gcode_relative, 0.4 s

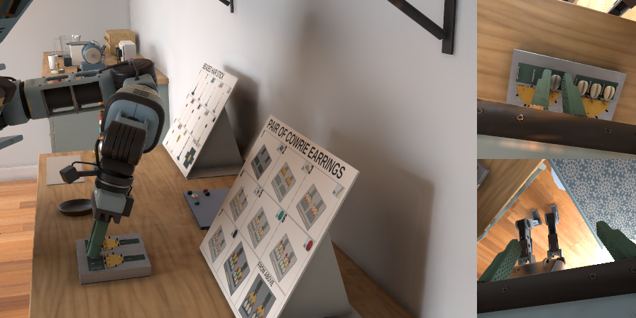R 290 -198 252, 0 0 -100, 0 -100 0, 110. L 414 44 41, -29 -16 -94, -48 88 0, 17. Base. Camera 982 -1059 530, -24 94 -26, 97 25 -2

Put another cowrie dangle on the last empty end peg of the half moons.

T2 G91 G1 X19.0 Y26.9 Z18.0 A1.7 B-2.9 C-1.8 S22.8
